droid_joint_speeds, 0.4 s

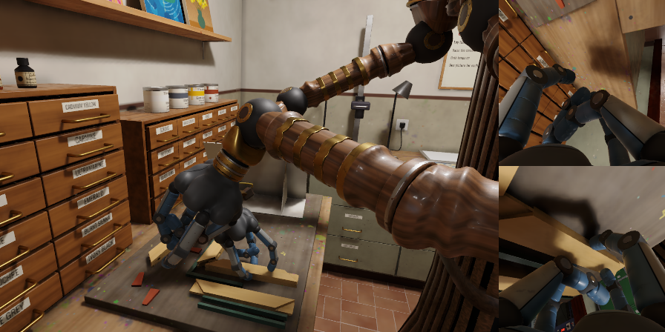R joints -2 65 -102 66 91 -76 -110, 520 178 903, -36 0 -93, -93 2 36, 6, tips 0 34 122, 28 1 179, 0 60 179, -27 2 179. L joints 90 63 -104 131 30 -82 63, 598 447 1107, 52 20 -83, -78 -30 -55, 0, tips 0 -33 118, 27 0 179, 0 4 159, -27 0 179. Torso joints 545. Base. Camera 331 886 1423, 26 -92 -29, -96 -28 2

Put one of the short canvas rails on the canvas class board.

[-0.05, 0.00, 0.05, -0.17, 0.02, -0.04, -0.13, 0.97, 0.000, 0.000, 0.000, 0.000, 0.000, 0.000, 0.000, 0.000, 0.000, 0.000, 0.000, 0.000, 0.00, 0.00, 0.00, 0.00, 0.00, 0.00, 0.00, 1.00, 0.000, 0.002, -0.003, 0.000, 0.000, 0.000, 0.000, 0.000, 0.000, 0.000, 0.000, 0.000, 0.000, 0.000, 0.000, 0.000]
